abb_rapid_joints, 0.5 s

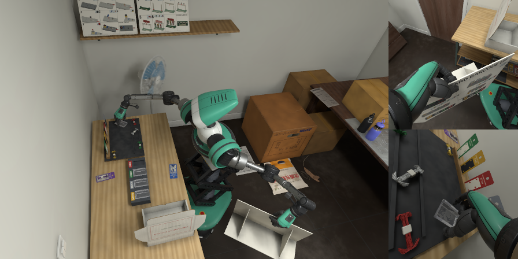R joints 33 74 -22 56 108 -63 -78, 485 -620 36, 10 -14 -98, 78 62 -1, 48, tips 15 4 124, 15 89 126, 6 43 74, -10 40 66, -22 39 60. L joints -60 33 111 82 102 -114 -15, -16 624 228, 4 -56 -83, -83 -47 28, 0, tips 15 -39 124, 22 -52 126, 4 -52 125, -12 -49 122, -27 -47 108. Torso joints 227. Base. Camera 752 961 1553, -37 -60 -71, -88 46 7
T_ROB_R: MoveAbsJ [32.8,73.8,-22.3,56.4,108.4,-63.2,-77.8], vmax, fine, tool0;
T_ROB_R: g_MoveTo 47.6;
T_ROB_R: Set_thumb [14.9,3.8,124.3];
T_ROB_R: Set_index [15.3,89.5,125.7];
T_ROB_R: Set_middle [6.4,43.4,74.0];
T_ROB_R: Set_ring [-9.6,40.2,65.6];
T_ROB_R: Set_little [-21.5,39.2,59.7];
T_ROB_L: MoveAbsJ [-59.8,32.5,111.3,82.4,101.7,-114.4,-14.5], vmax, fine, tool0;
T_ROB_L: g_MoveTo 0.0;
T_ROB_L: Set_thumb [15.3,-39.1,124.3];
T_ROB_L: Set_index [21.7,-51.5,125.5];
T_ROB_L: Set_middle [4.0,-51.8,124.9];
T_ROB_L: Set_ring [-11.9,-49.1,121.6];
T_ROB_L: Set_little [-27.1,-46.9,108.1];
Set_torso [226.6];
Set_base [0.0,0.0,0.0];

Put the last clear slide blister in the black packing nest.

T_ROB_R: MoveAbsJ [32.9,73.8,-22.3,56.4,108.4,-63.2,-77.8], vmax, fine, tool0;
T_ROB_R: g_MoveTo 38.5;
T_ROB_R: Set_thumb [14.9,11.1,124.3];
T_ROB_R: Set_index [15.3,83.6,125.7];
T_ROB_R: Set_middle [6.4,43.4,73.3];
T_ROB_R: Set_little [-21.4,39.2,59.8];
T_ROB_L: MoveAbsJ [-59.9,32.6,111.4,82.4,101.7,-114.5,-14.4], vmax, fine, tool0;
T_ROB_L: Set_thumb [17.5,-67.2,111.2];
T_ROB_L: Set_index [18.7,-30.8,114.8];
T_ROB_L: Set_middle [4.3,-50.2,124.1];
T_ROB_L: Set_ring [-11.5,-45.7,120.0];
T_ROB_L: Set_little [-26.6,-46.1,107.7];
